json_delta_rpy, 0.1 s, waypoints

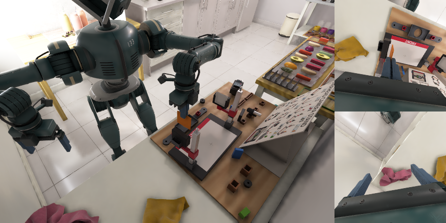R 351 -371 1017, 1 0 -100, 50 87 0, 110. L 491 83 1047, 5 3 -100, -27 96 1, 2. Base. Camera 854 -231 1544, -59 39 -71, 55 84 0

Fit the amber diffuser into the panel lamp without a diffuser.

{"right": {"position": {"x": 0.5, "y": 1.3, "z": 0.3}, "rotation": {"roll": 0.2, "pitch": 0.0, "yaw": 0.9}}, "left": {"position": {"x": 8.5, "y": -9.3, "z": -7.0}, "rotation": {"roll": -0.4, "pitch": -0.6, "yaw": -1.9}, "grip": 0.05}, "base": {"forward": 0.1, "left": -0.6, "turn_left": 0.0}}
